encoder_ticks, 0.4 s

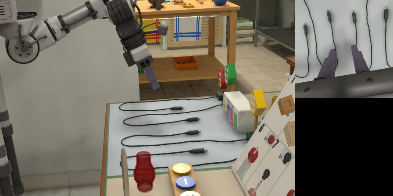R joints -5 111 84 110 89 91 82, 591 -372 154, 36 -5 -93, -14 -99 0, 31. Torso joints 543. Camera 283 -1351 496, 26 90 -35, 95 -30 -5
1988,3314,2998,3300,3061,3086,2985,31,543

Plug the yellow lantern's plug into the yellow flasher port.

2059,3255,3111,3198,3180,3009,3026,31,543
